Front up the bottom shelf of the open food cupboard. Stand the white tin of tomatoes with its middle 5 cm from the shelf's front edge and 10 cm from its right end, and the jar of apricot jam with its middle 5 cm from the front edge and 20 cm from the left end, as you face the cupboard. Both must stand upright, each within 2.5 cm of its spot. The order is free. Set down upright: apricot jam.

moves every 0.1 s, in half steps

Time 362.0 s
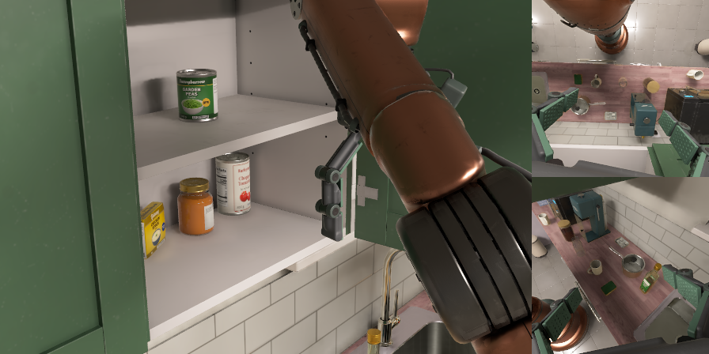C517 R625638558423563488467476591138e722659527 L533571438500600500420500440138e539548362

hold
R500504500e508498497 L500506500
R500518500e520500494 L500518500e500518500
R500538500e528508492 L500538500e499536499
R500556500e531522489 L499554499e497550497
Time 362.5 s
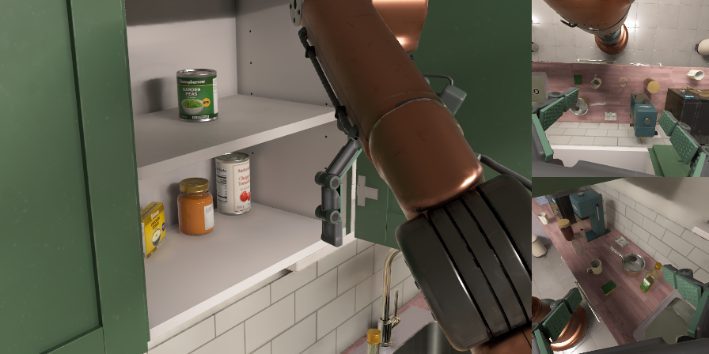C517 R625641558423563488467476591138e724659526 L533574438500600500420500440138e539550362

R501564499e530532487 L499564499e496556496
R499562499e524536490 L499562499e496556496
R499554499e518534493 L500556500e497554500
R500546500e516530496 L500548500e499554501
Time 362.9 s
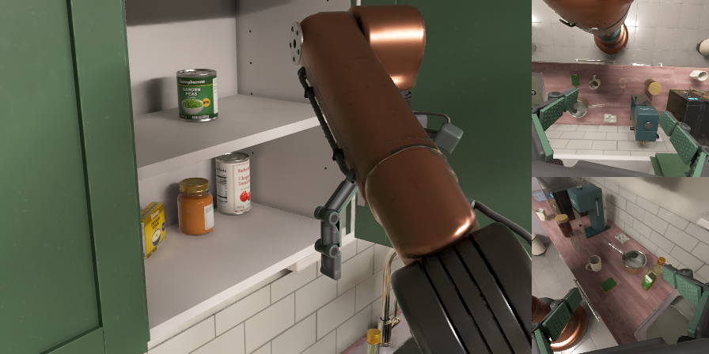C517 R625651558423563488467476591138e729665524 L533584438500600500420500440138e538559361

R501534499e511522497 L500536500e501548507
Re511508497
hold
R500500500
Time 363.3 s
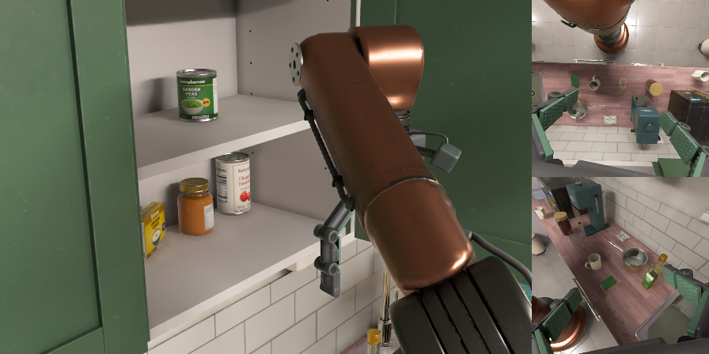C517 R625656558423563488467476591138e731667524 L533589439500600500420500440138e539565362

hold
hold
hold
L499502504503494500500
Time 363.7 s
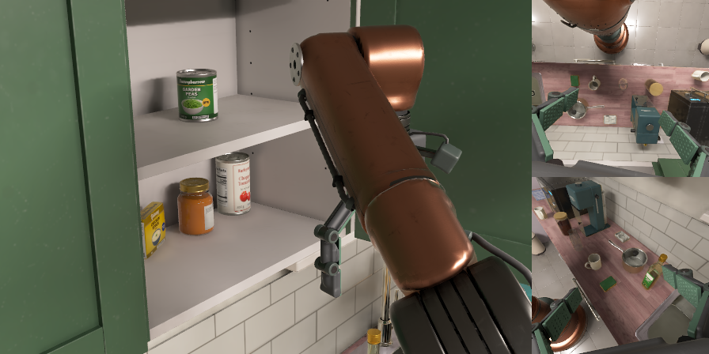C517 R625656558423563488467476591138e731667524 L533589438500600500420500440138e539565362

L497502508507490499500e487508496
L493502516514480497500e476514493
L489504523518474496496e466520489
L484506530523466494500e463524486
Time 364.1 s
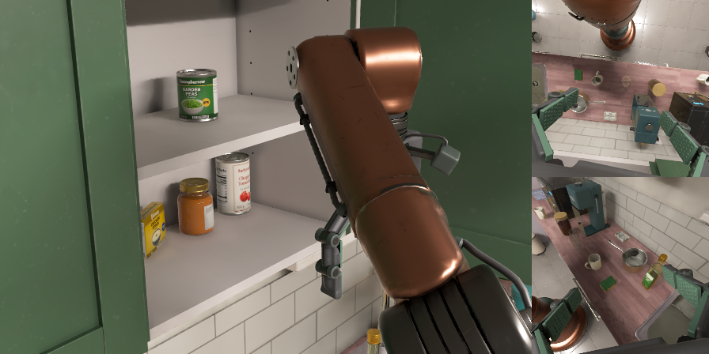C517 R625656558423563488467476591138e731667524 L533589441501600506426505433138e536567361

L484506532524464493493e460528483
L483506534525462492500e460530483
L484504535527462490496e460532480
L482506535527462490500e460532480
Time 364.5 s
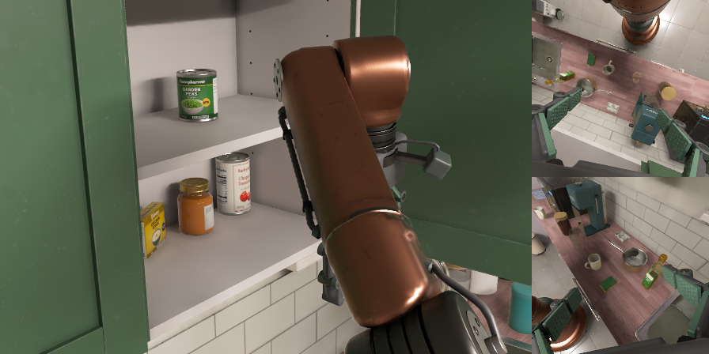C517 R625656558423563488467476591138e731667524 L530590446502598518440516422130e529572359

L480506537528462489494e460534480
L482506538528462489500e462534482
L482506538528462489494e465534482
L483504540528464489500e466534483
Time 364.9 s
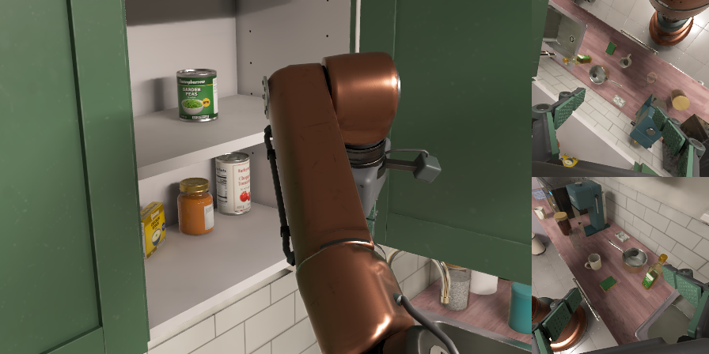C517 R625656558423563488467476591138e731667524 L527591452502594534460532414121e523577356

L482504538527464487494e466534483
L480504540528464486500e466534486
L480504540528464486493e468534487
L480506542528464486500e470534490
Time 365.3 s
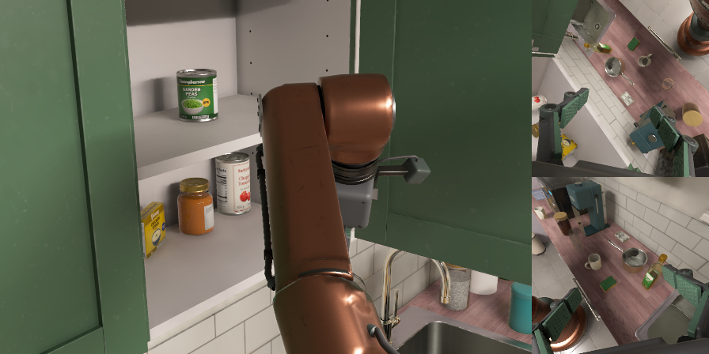C517 R625656558423563488467476591138e731667524 L524592459500587549481548414111e517583353

L480506542527464485494e475532491
L479504544527464485500
L479504544527464485496
L479504544527466485500
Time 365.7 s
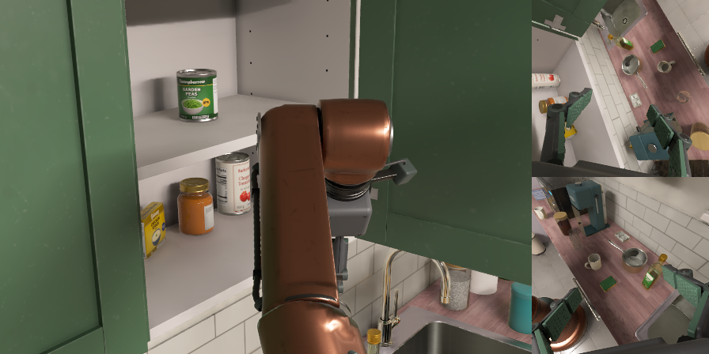C517 R625656558423563488467476591138e731667524 L520593467494578563507563423100e514587352

L479504544527466485500
L477504545528466483500
L476504547528464483496
L477506548527464482500
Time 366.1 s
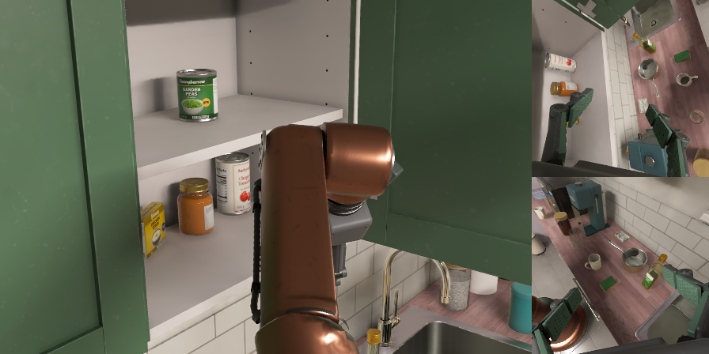C517 R625656558423563488467476591138e731667524 L516594475487568572528572437096e513589351

L477506548525464483500
L476506549525466483500
L476506549525466483500
L474506551527464482500e499494518
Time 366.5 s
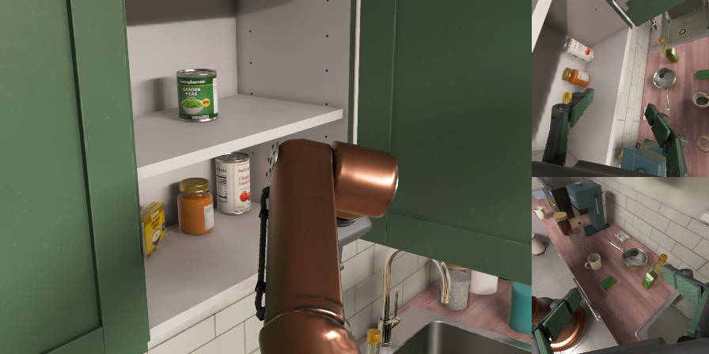C517 R625656558423563488467476591138e731667524 L513595482479560578544576453096e513588352

L473504552527464482500
L474504554528464483500
L473506555527464485500
L472506556527464485500
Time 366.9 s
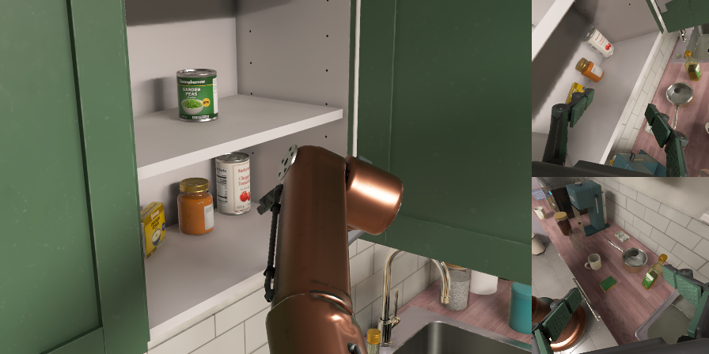C517 R625656558423563488467476591138e731667524 L507596493467549581561576479096e514586357

L472506556525464483500
L470508558527464482500e527464550
L470508558527464482500e531462554
L469508559528466483500
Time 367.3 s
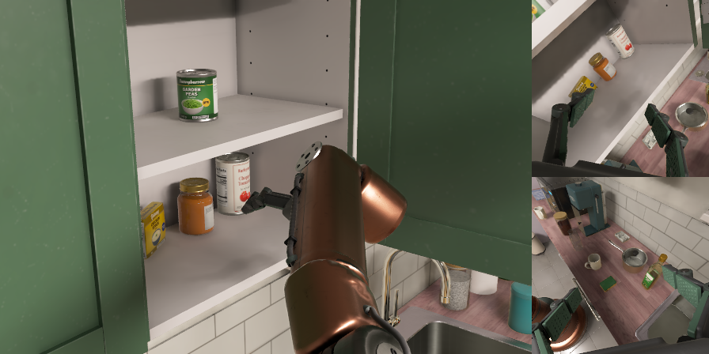C517 R625656558423563488467476591138e731667524 L502597503455541579571570504096e518580365

L470508558528466483500
L469510559530466485500
L467510561530464485500
L466512562530464485500e537478588
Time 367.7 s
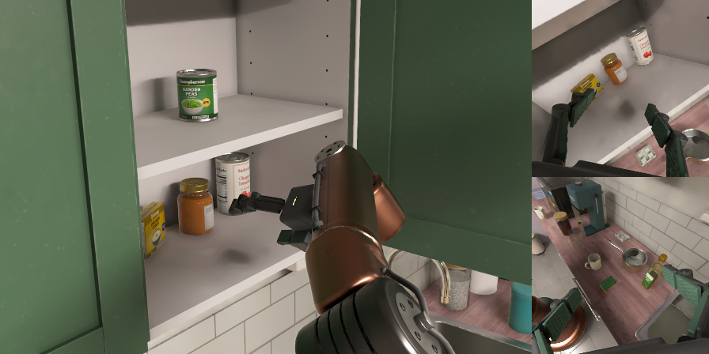C517 R625656558423563489467476591138e731667524 L498599511445534576574562526096e522576377

L467510564530466485500e537484591
L467512564530468485500e534490593
L466512562531468483500
L464514561533468485500
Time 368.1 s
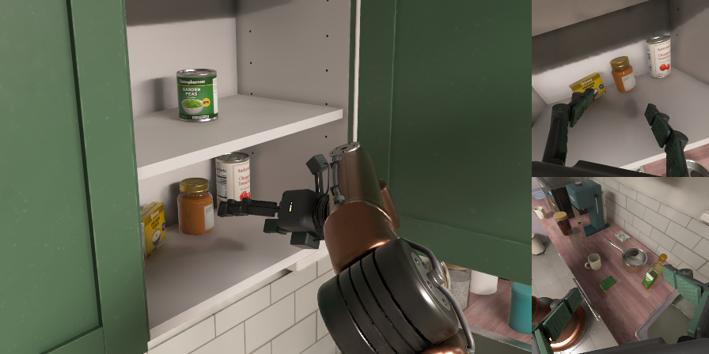C517 R625656558423563489467476591138e731667524 L492601522433528569572549550096e528574392

L466516562533468485500
L467516564534470486500
L467516564535470485500
L467516561535472485500
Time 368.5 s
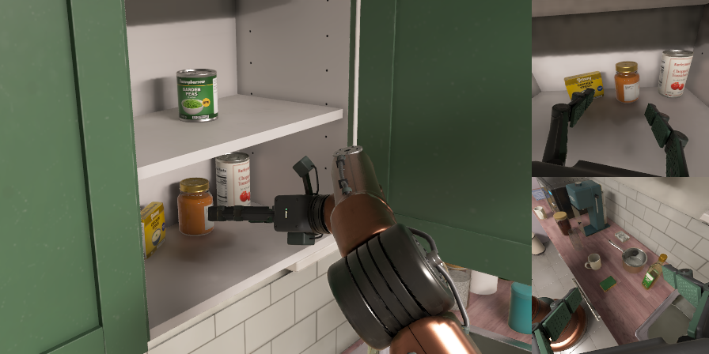C517 R625656558423563489467476591138e731667524 L486603534423522559563528572096e532577409

L469516556534474486500
L470514549533478487500
L474512542530482490500
L482510532524486493500e518526550
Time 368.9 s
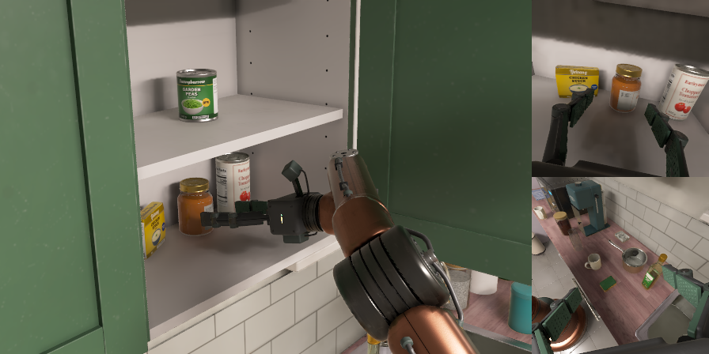C517 R625656558423563489467476591138e731667524 L481606543417518552555511583096e535583423

L487508524517490494500
L493504513511494497500
L497502506
hold
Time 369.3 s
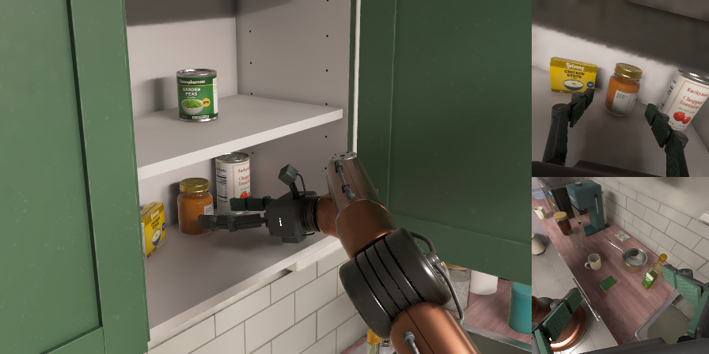C517 R625656558423563488467476591138e731667524 L479607547414516549550501587096e537586428

L499500499
hold
hold
L484498510
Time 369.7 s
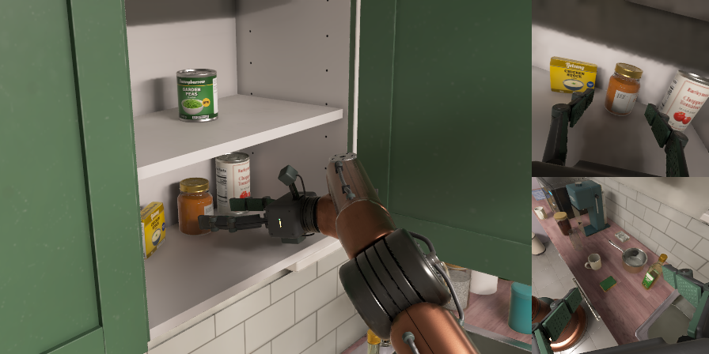C517 R625656558423563488467476591138e731667524 L479607547414515549550500587096e537586428

L469498520
L455500528
L449502534
L450500532
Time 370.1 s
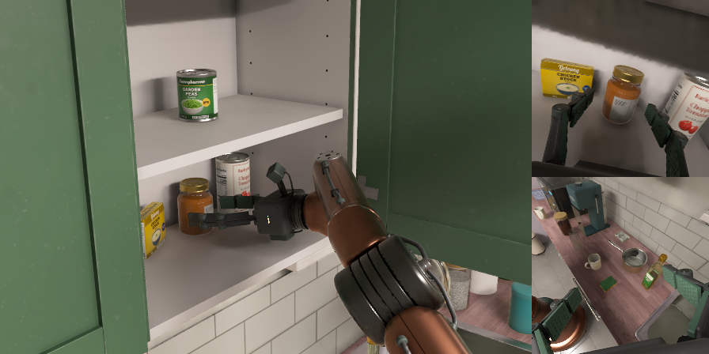C517 R625656558423563488467476591138e731667524 L473607551414516549550500587096e536591432

L455498528500502500460
L462498521500502500460
L469500514501502501460
L480500508501500501463
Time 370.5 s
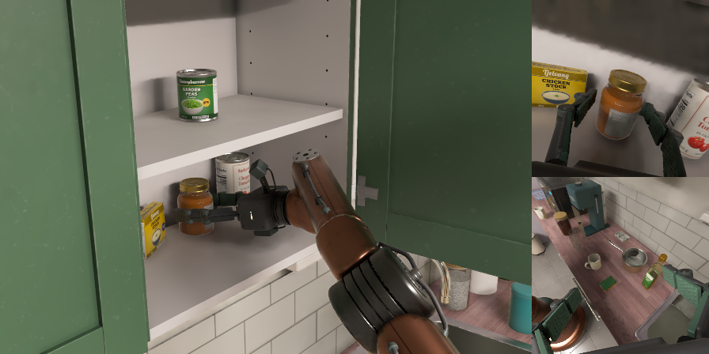C517 R625656558423563488467476591138e731667524 L467607555414516549550500587087e535596436

hold
L500496500
L504498499
L504498496
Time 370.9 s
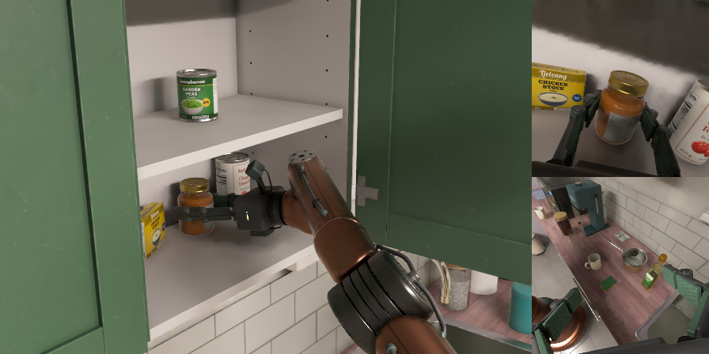C517 R625656558423563488467476591138e731667524 L465607556414516549550500587065e535597437

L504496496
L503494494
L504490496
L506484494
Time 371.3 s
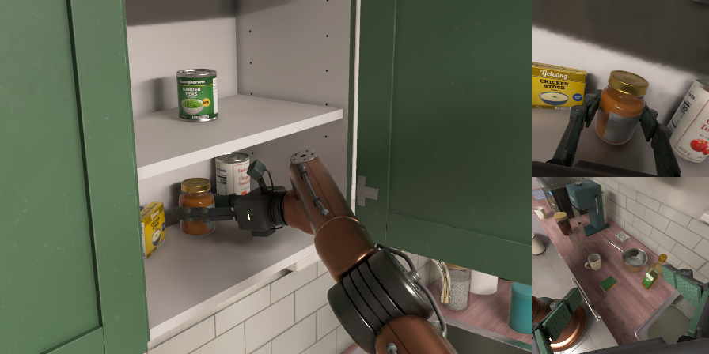C517 R625656558423563488467476591138e731667524 L465607556414516549550500587064e535597437

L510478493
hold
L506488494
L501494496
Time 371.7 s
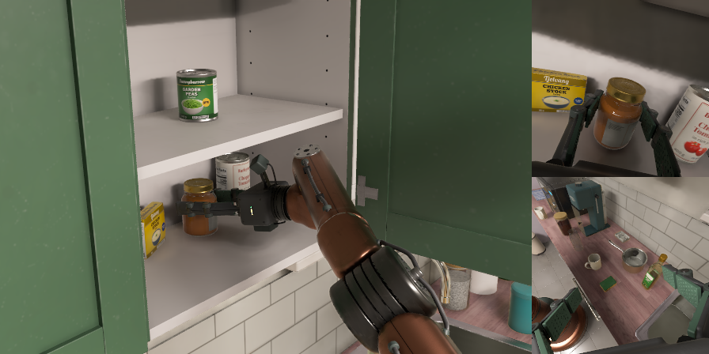C517 R625656558423563488467476591138e731667524 L467605555414515549550500587066e535595436

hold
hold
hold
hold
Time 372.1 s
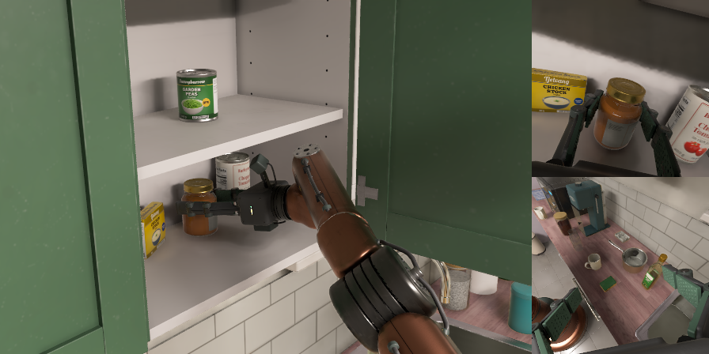C517 R625656558423563488467476591138e731667524 L467604555414515549550500587066e535595436

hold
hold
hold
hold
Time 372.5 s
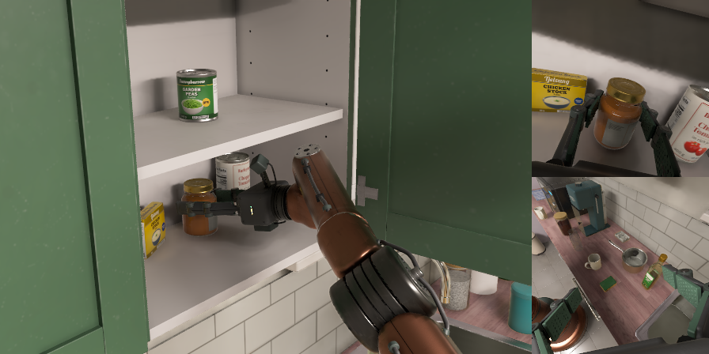C517 R625656558423563488467476591138e731667524 L467604555414515549550500587065e535595436

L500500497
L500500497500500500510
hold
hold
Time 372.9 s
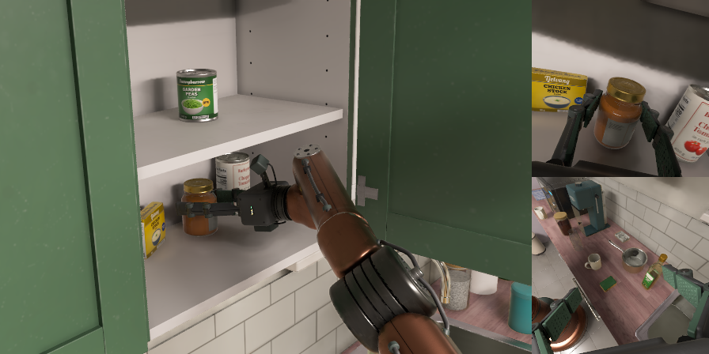C517 R625656558423563488467476591138e731667524 L467605555414515549550500587072e535595436

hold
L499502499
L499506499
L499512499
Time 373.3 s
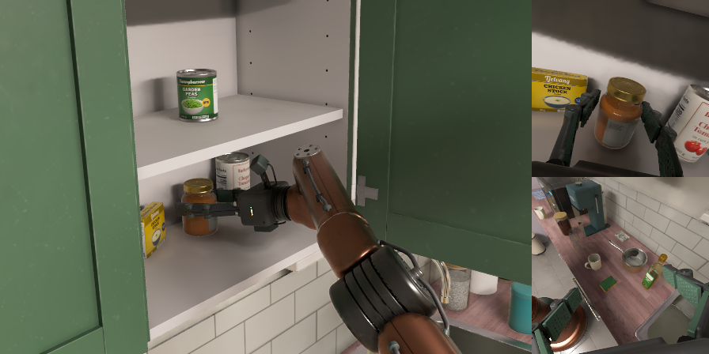C517 R625656558423563488467476591138e731667524 L467605555414515549550500587075e535595436

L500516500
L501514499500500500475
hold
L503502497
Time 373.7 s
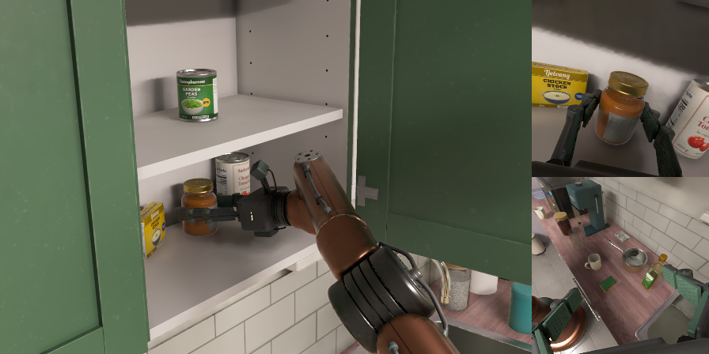C517 R625656558423563488467476591138e731667524 L467607555414515549550500587067e535595436

hold
L504498496
hold
L504496496
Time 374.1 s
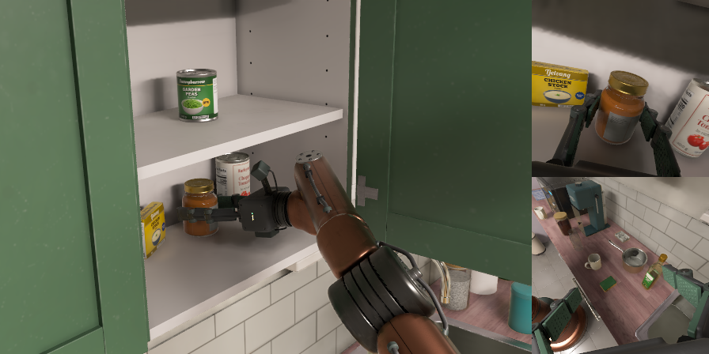C517 R625656558423563488467476591138e731667524 L467607555414515549550500587064e535595435

L504494496
L504488496
L504480496
L504478496
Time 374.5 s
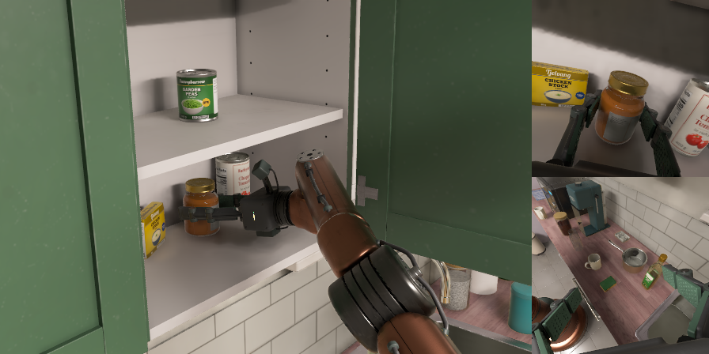C517 R625656558423563488467476591138e731667524 L468607554414516549550500587064e535594435

hold
L501490496
hold
hold
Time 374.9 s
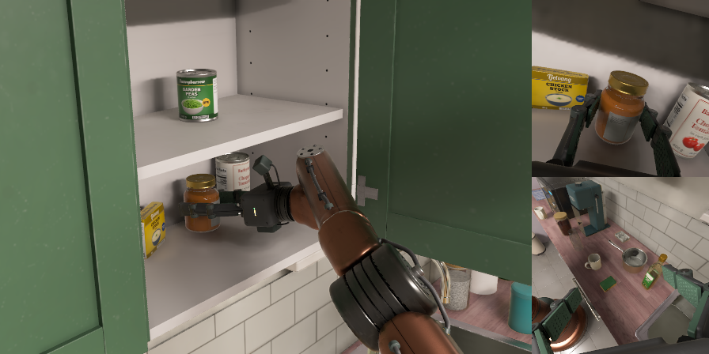C517 R625656558423563488467476591138e731667524 L468605554414516549550500587064e535594435

hold
hold
hold
L503496497
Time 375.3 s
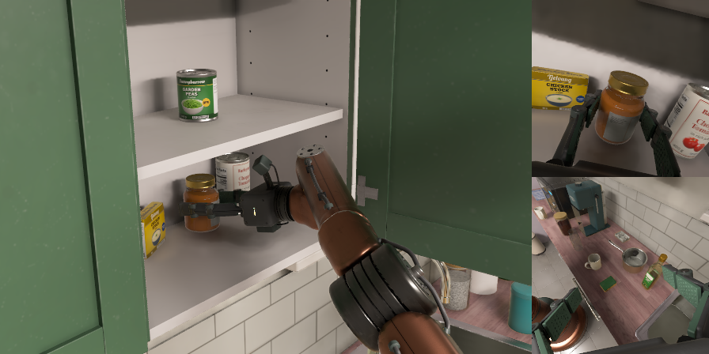C517 R625656558423563488467476591138e731667524 L468605554414516549550500587064e535594435

L503494497
hold
hold
hold
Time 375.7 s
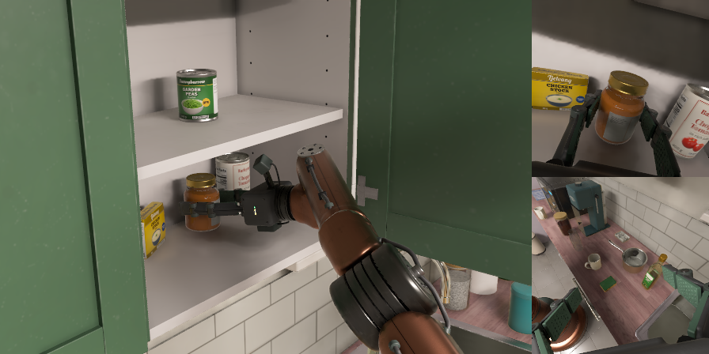C517 R625656558423563488467476591138e731667524 L468604554414516549550500587064e535594435

hold
L503498486
L507498473
L510496453
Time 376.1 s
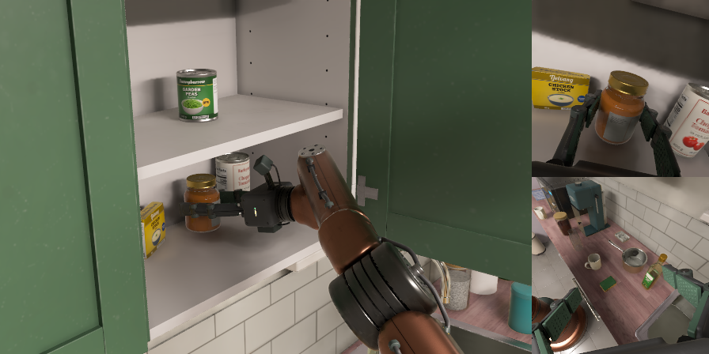C517 R625656558423563488467476591138e731667524 L468604553414515549550500587064e534592433

L516496439
L519496425e490450431
L520498415e490446422
L523498407e490448417
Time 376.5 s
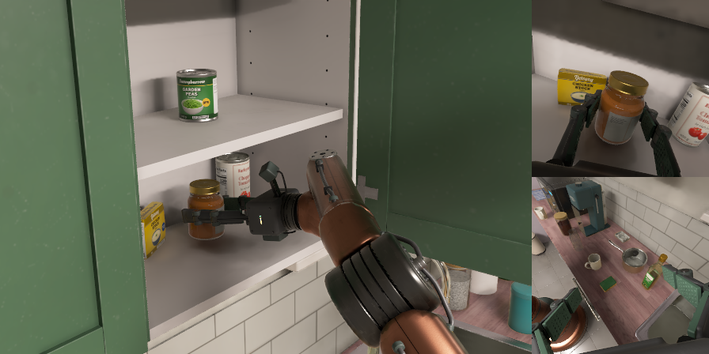C517 R624656558423563488467476591138e731667524 L471604542415515550550500586064e532585422

L524498402e488452414
L524498400e489458412
L524498400e489464412
L523498404e490470417
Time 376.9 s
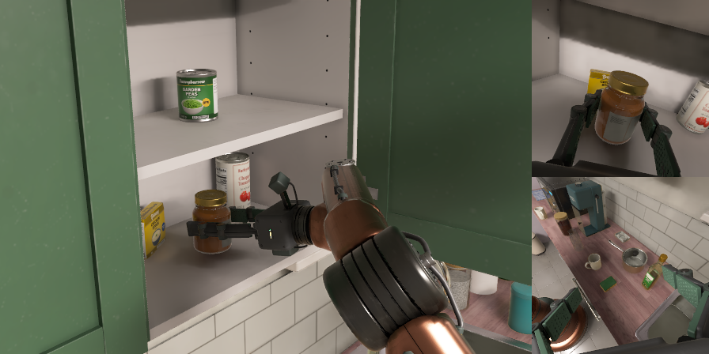C517 R625656558423563488467476591138e731667524 L475604528415515550550500586064e530577407

L523498412e492476421
L519500425e495482435
L516504439
L511508455
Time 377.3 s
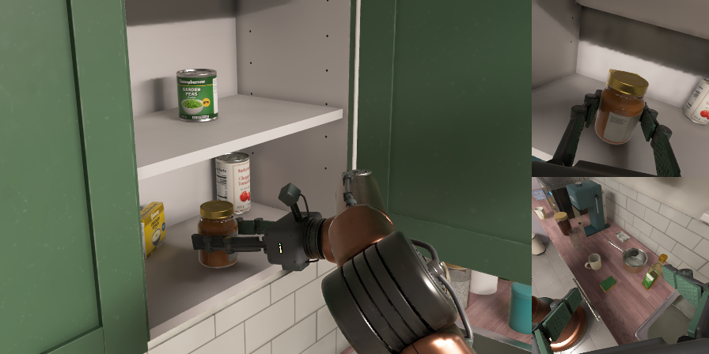C517 R625656558423563488467476591138e731667524 L479605512415515550550500586064e529574395

L507510467e485504473
L504514482e480512486
L501514490e477516494
hold
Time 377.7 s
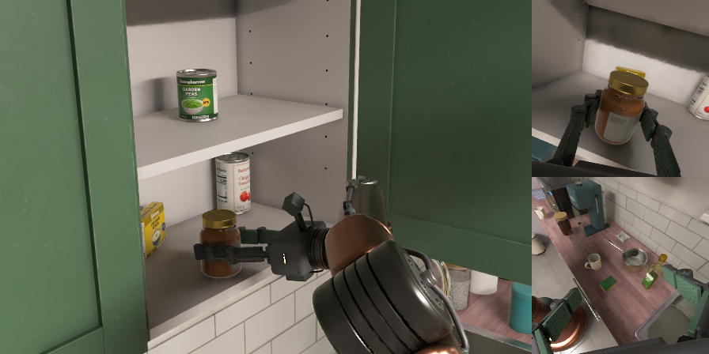C517 R625656558423563488467476591138e731667524 L480607508414516549550500587064e526575392

L501502499500500500511
hold
hold
L499502499
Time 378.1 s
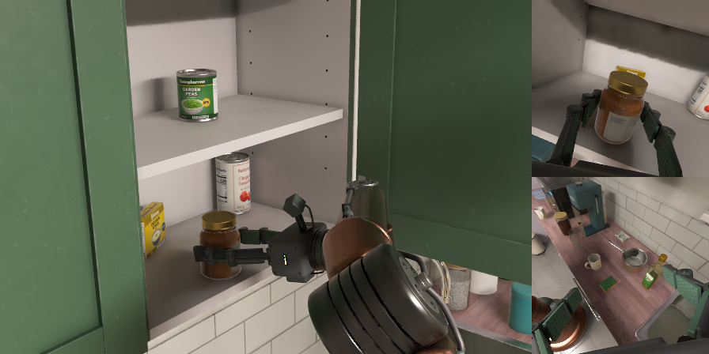C517 R625656558423563488467476591138e731667524 L480607508414515549550500587076e525575392

hold
hold
hold
hold
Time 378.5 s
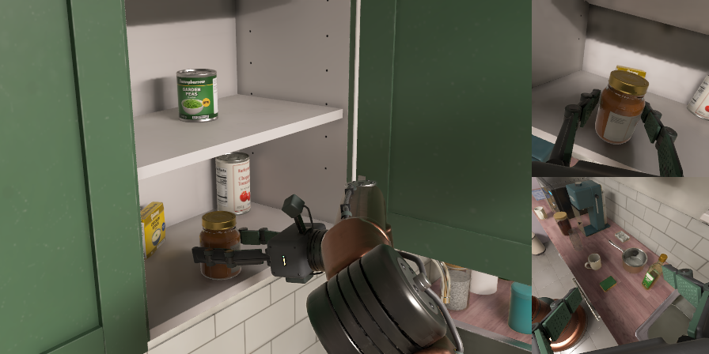C517 R625656558423563488467476591138e731667524 L480607508414516549550500587076e525576392

hold
hold
L499502501
hold
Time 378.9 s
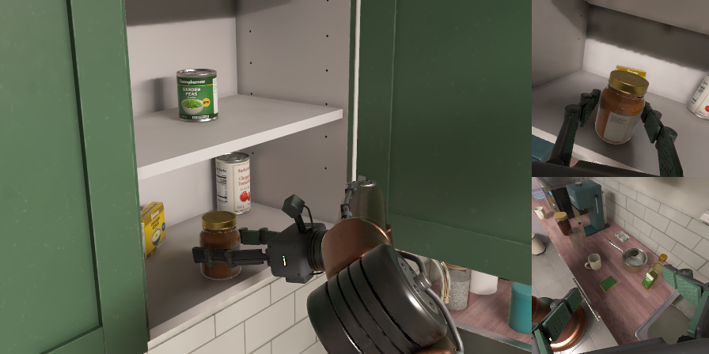C517 R625656558423563488467476591138e731667524 L480607508414516549550500587076e525576392

hold
hold
hold
L514498489500498500514
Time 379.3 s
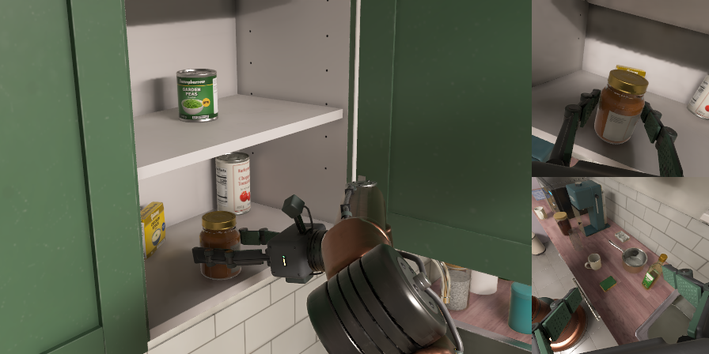C517 R625656558423563488467476591138e731667524 L480608508414516549550500587076e525576392

L530498482501496499500
L555496479501494499500
L572494482500492500500
L582492497
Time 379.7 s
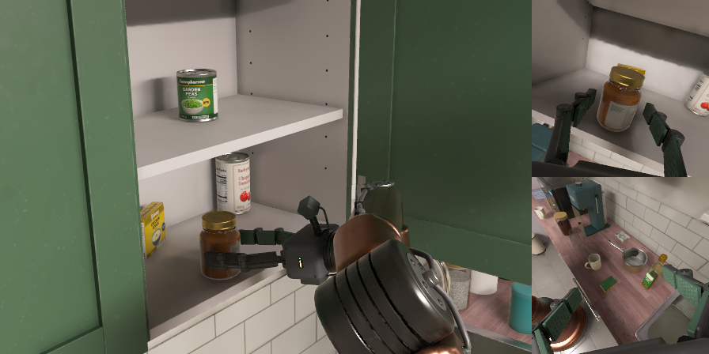C517 R625656558423563488467476591138e731667524 L485608506413516548548499588090e528574392

L582494514500498500500e544478533
L572496538499504499500
L559494560499508499500
L542494585499514499500
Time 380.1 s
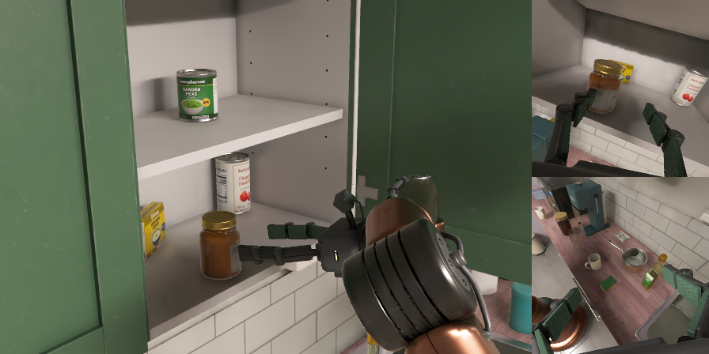C517 R625656558423563488467476591138e731667524 L498606509413516547548500588090e534571398

L525496605497520500494
L508496622497526500500e498524558
L493496629499530499491e490530555
L478494631499532499500e483538554
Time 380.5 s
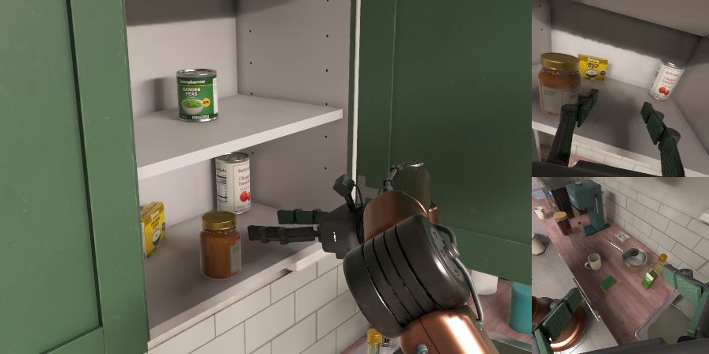C517 R625656558423563488467476591138e731667524 L502606529420518557558501581081e535574409

L469494630500534500500e476546552
L461496629501534501500e472552554
L459496626504534501500e470558555
L462498617504532501500e473558555
